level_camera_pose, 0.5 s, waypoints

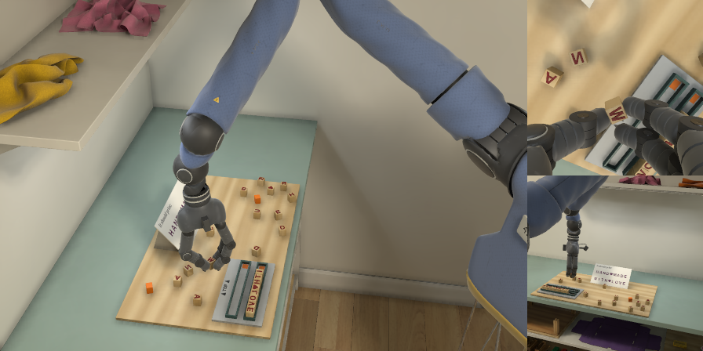R -116 1035 1146, 13 99 -4, 92 -11 36, 7, tips 0 -16 175, 15 16 178, -15 10 176. Base. Camera 1920, 0 57 82, 100 -1 0
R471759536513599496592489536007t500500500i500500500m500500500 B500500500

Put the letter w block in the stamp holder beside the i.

R485759542511599510520488597000t500505498i500492497
